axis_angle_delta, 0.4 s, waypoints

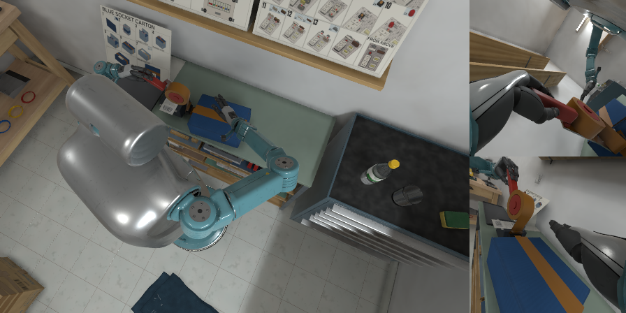R 410 78 1005, -11 43 -90, 51 80 32, 29, tips 55 104 74, 26 143 97, 4 153 102. L 296 408 1114, 54 -71 -45, -18 42 -89, 16, tips 17 -30 124, 21 -61 126, 4 -61 125. Base. Camera 45 -369 2072, 24 24 -94, 69 -73 -1

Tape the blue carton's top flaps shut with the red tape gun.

right position: -1.1 5.8 4.5; rotation: 0.31 0.77 -0.56 16.8; gripper: 2.9; thumb: 0.0 0.0 0.0; index: 0.0 0.0 0.0; middle: 0.0 0.0 0.0
left position: -0.1 0.0 0.1; rotation: -0.87 -0.49 0.02 0.7; gripper: 0.1; thumb: 0.3 -2.7 -0.9; index: -0.1 2.1 -0.9; middle: 0.0 1.2 -0.6
base: 0.0 0.0 0.0
